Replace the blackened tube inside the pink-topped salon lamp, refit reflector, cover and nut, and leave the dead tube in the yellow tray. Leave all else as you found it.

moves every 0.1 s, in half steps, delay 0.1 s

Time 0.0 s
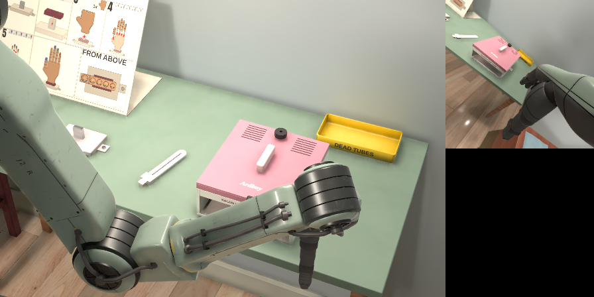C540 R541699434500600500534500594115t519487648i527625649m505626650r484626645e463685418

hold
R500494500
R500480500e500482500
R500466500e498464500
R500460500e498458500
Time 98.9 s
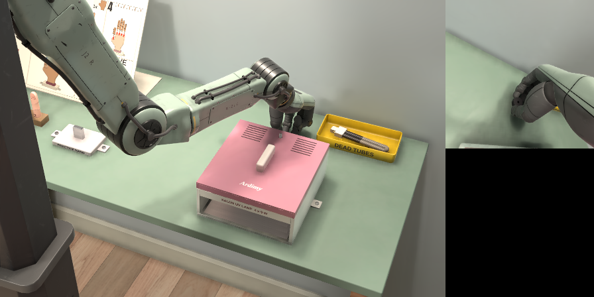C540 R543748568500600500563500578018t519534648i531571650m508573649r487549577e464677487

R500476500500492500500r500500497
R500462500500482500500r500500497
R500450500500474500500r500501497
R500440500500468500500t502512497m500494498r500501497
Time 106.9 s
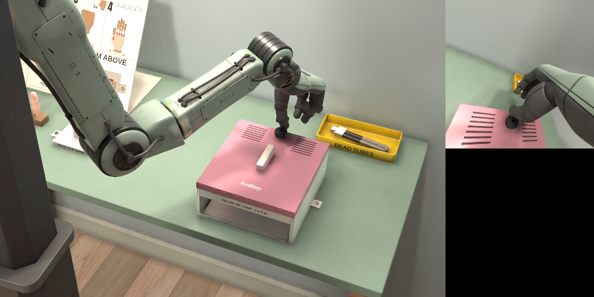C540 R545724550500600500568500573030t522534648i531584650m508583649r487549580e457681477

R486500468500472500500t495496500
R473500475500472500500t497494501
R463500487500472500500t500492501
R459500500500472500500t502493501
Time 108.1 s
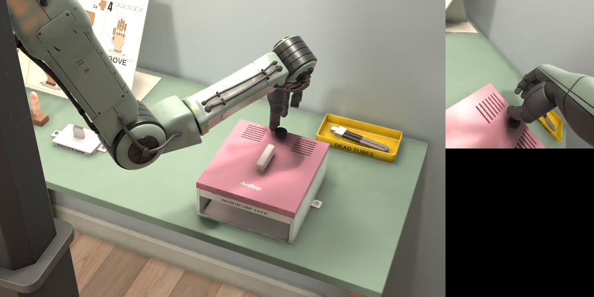C540 R537724553500600500509500600033t528532648i531584650m508583649r487549580e465678479

R518498468500472500500t491497500
R501500461500472500500t493493501
R483500463500472500500t497489502
R470502471498472500500t500489502
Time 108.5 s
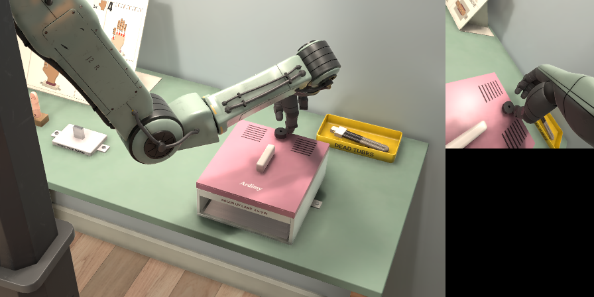C540 R540723547501600500487500599030t514535647i531584650m508583649r487549580e472676480

R460502485498472500500t505492502
R460502502500472502500t506496501
R467502517500472502500t507500501
R477502527498472500500t505504500
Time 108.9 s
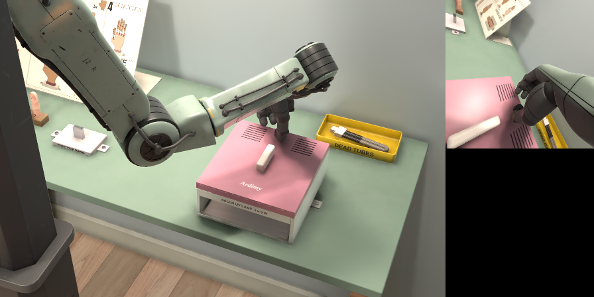C540 R532724544500600501465500594043t517521649i531584650m508583649r487549580e471676479

R490500533498472500500t503507500
R505500534500472500500t499509499
R521500524500472500500t495508499
R535500512500472500500t490507499
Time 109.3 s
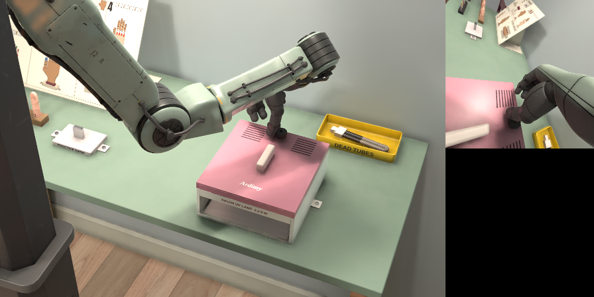C540 R529724550500600500446500584036t529528649i531584650m508583649r487549580e475673484

R537498491500470500500t489500499
R532498473500470500500t492495500
R515498462500472500500t496492501
R502498459500476500500t499491502
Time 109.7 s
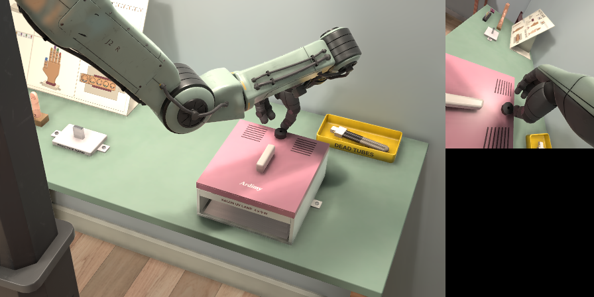C540 R535724549500600500430500572028t516536647i531584650m508583649r487549580e485666489

R500502467498486500500t503492502
R502506477t507494502
R506504487t507497501
R507502493500500500500t504501500
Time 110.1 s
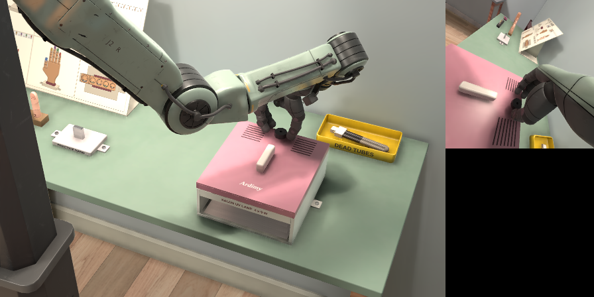C540 R536724542500600500422500563038t516527649i531584650m508583649r487549580e487666488

Rt502503499
R502500500
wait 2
Ri500498500m501499500
Rt500504500i500495500m501496500
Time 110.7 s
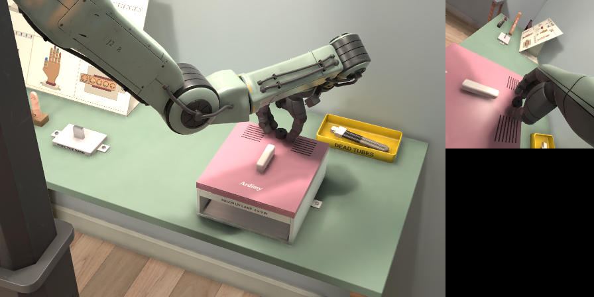C540 R537724541500600500422500563036t520529648i531584650m508583649r487549580e487665487

Ri500495500
Ri500495500m500496500
Rt499503500i500495500m500496500
Rt499503500i500495500m500496500
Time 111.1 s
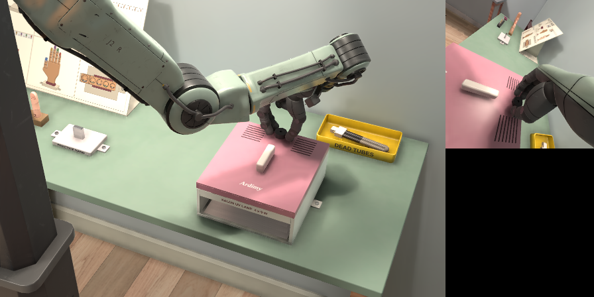C540 R537724541500600500422500563027t520532648i531578650m509579649r487549580e487665487

Rt500503500i500495500m500496500
Rt500499500i500495500m500496500
Ri500500499m500496500
Ri500500499m500495500
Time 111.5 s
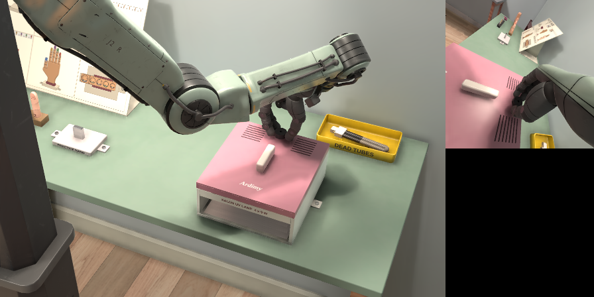C540 R537724541500600500422500563022t519533649i531574651m509575650r487549580e487665487

Rt501512497i499493498m499496498r500500499
Rt502524494i498487497m499491496r500500496
R500500498500506500500t502525492i498486496m499490494
R500500498500538500500t502522494i498488496m499491496r500500496
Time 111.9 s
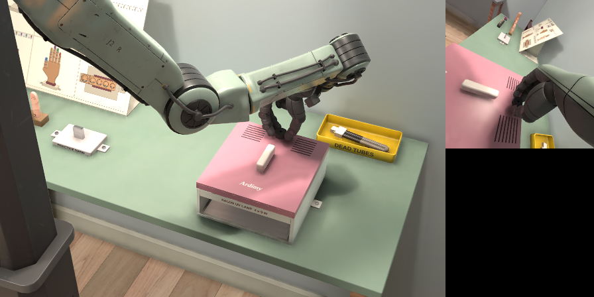C540 R537724541500600500423500563018t519536648i531573650m508573649r487549577e487665487

R500500500500572500500i497487496m499490496r500500497
R500500500500586498500t505525492i497486495m499488495r500500497
R500500500500588498500t507530489i497484494m500485493r500501497
R502500500502586500500t509531489i497484494m500484493r500501497
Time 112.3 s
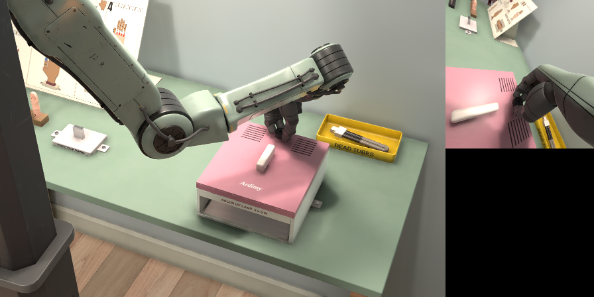C540 R536724541500600499465501594018t515536648i531572650m507574650r487549573e477673480

R502500500502582500500r500501497
R502498498500576498500r500501497
R500498498500570498500t509529490m498485494r500501497
R500500498500568498500t509530489m498485493
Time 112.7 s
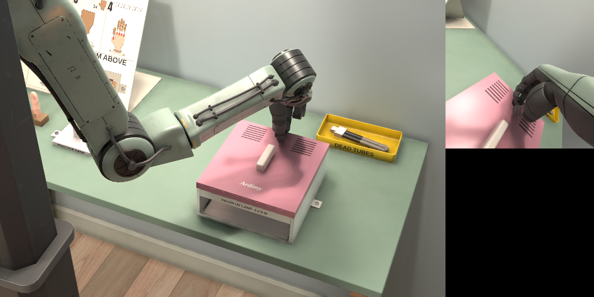C540 R537724541499600500526501597017t516536648i531572650m509574650r487550569e460681473

R500500498500564498500t510531489i497483494m498484493r500501498
R502498498500562498500m499483492
R502498498500560500500
R500498500500550500500
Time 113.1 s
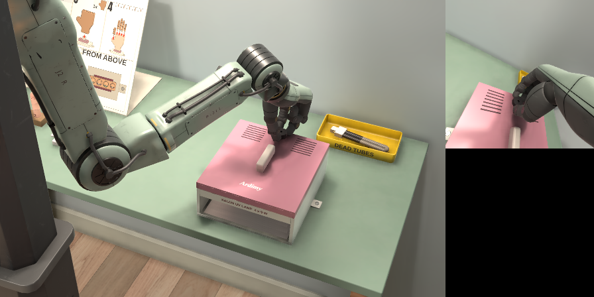C540 R537724541500600500568500573015t516537648i533571650m507573650r486551567e449683470

R502498500500536498500
R502498498500524498500
R502498498500520500500t511530489i495486494
R504498497498520500500
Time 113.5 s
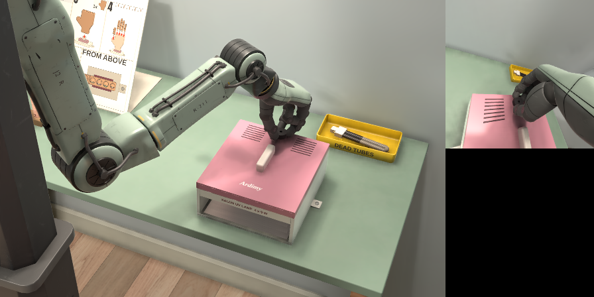C540 R536724542500600501584500554014t515538648i533569650m507574650r486551567e446684470

R504498497498520500500t513530489
R501500496498522500500
R501500496500522500500
R501500496500520500500
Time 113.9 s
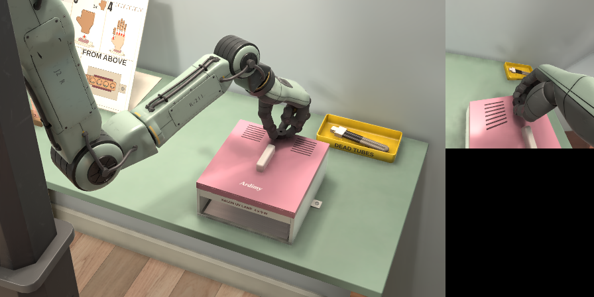C540 R536724542500600500592500540015t515537648i531569650m507574650r486551567e446684471

R500500498500498500500
Rt514530488i496485494
hold
hold
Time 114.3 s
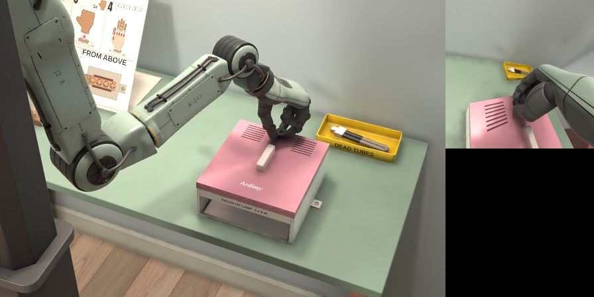C540 R536724542500600501592499540015t516537648i531570650m507574650r486551567e446684471

hold
R502500498498528500500
R502500498496552503500
R502500498496552503500
R502498498498530500500
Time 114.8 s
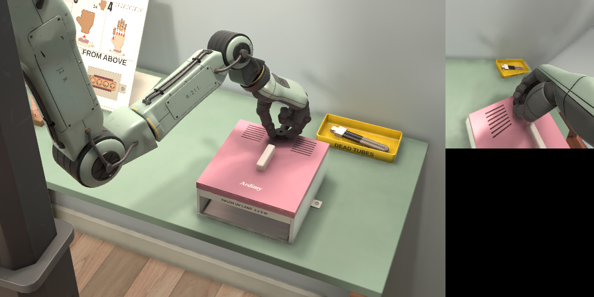C540 R537724542500600500598500517015t517537648i530569650m507574650r486551567e446683473

Rt514531488
hold
hold
Rt510519494i498491496m500489495
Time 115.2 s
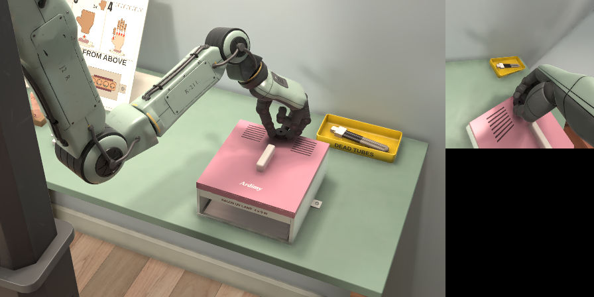C540 R537724542500600500600500510015t516537648i530569649m507575650r486551567e447683474

Rt502503499i500498499m500498499
Rt500499500i500501500m500501500
R499498496
R499498496t501500500i499501500
R499494496t501500500i499501500m500501500
R499470496t501497500i499503500m500504500
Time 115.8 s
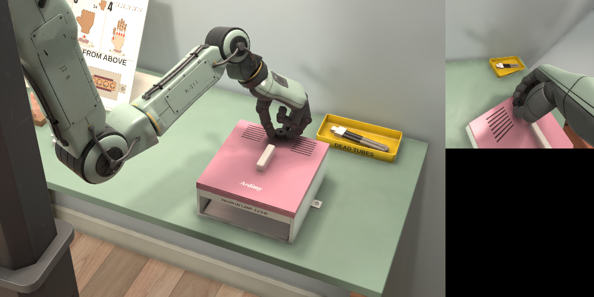C540 R537724542500600500600500509020t515534648i531571650m507577650r486551567e447683475

R499444496t502493500i499510499m500508499r500498505
R498420500t503491500i500514499m500510499r500497507
R498410502t503490500i500515500m501510499r500497508
R500422502t502490501i501512501m501510501r500499507
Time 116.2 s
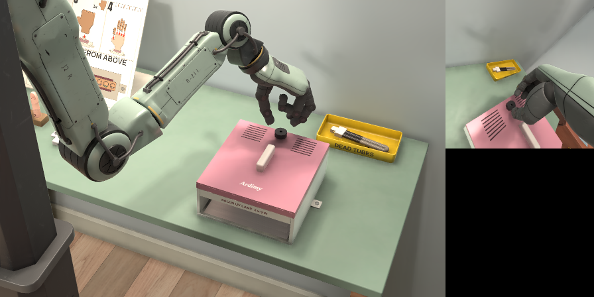C540 R537712541500600500600500509034t517529648i530580649m507584649r487549571e449682476

R500444500t501489501i500511501m501511501r500500506
R500470500t500489500i500511500m500511500
Rt500491500i500510500m500509500
hold
